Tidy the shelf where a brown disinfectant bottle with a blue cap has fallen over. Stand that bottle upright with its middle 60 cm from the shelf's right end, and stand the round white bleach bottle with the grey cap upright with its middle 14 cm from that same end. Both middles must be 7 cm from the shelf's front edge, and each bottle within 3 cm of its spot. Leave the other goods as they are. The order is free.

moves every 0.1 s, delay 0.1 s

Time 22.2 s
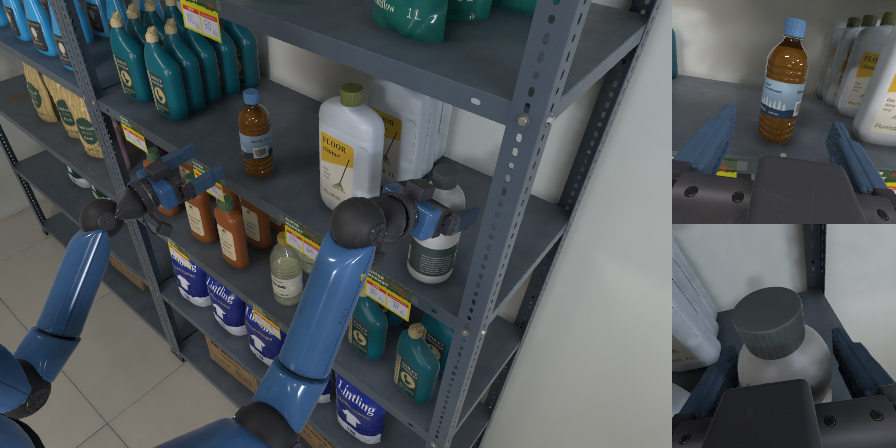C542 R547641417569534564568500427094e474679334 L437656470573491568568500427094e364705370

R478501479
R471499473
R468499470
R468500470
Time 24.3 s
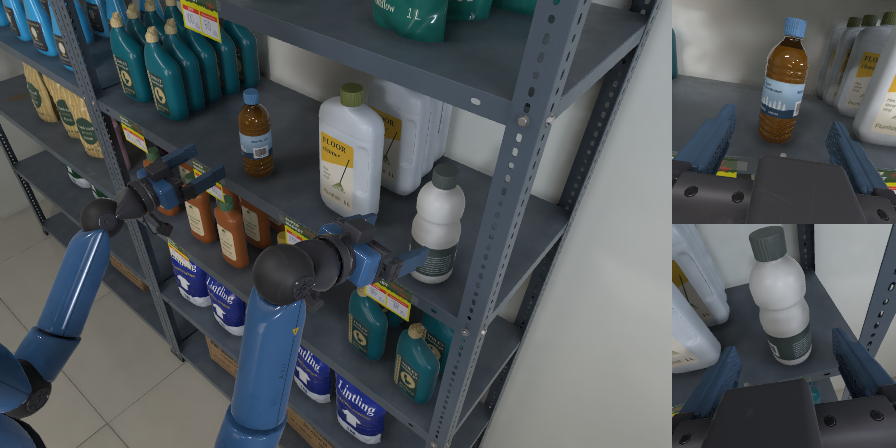C542 R524641395569534564568500427094e463691324 L437656470573491568568500427094e364705370

done
